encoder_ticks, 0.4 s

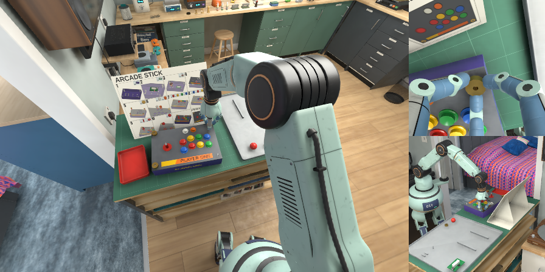R joints -26 41 80 -4 53 145, 520 255 77, 0 0 -100, -46 -89 0, 20, tips 0 -19 146, 13 9 145, -16 9 145. Torso joints 284. Base. Camera 43 220 673, 56 7 -83, 13 -99 0
1758,2511,2954,2006,2654,3696,20,0,-19,146,13,9,145,-16,9,145,284,0,0,2048

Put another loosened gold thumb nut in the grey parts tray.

1756,2508,2958,2004,2651,3068,5,0,-6,141,5,1,139,-2,2,138,284,0,0,2048
